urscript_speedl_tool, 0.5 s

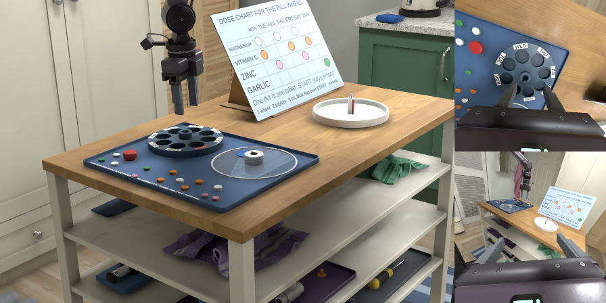R 691 380 1488, -96 23 16, 9 -28 96, 110. L -112 464 1533, 3 100 4, 47 -5 88, 55. Base. Camera 564, -1 36 93, 100 4 0

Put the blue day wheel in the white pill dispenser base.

speedl(in_tool([0.000, 0.000, 0.000, 0.00, 0.00, 0.00]), a=5) # right
rq_move(0) # right
speedl(in_tool([0.000, -0.019, 0.006, 0.07, 0.03, -0.12]), a=5) # left
rq_move(127) # left
set_base([0.000, 0.000, 0.000])
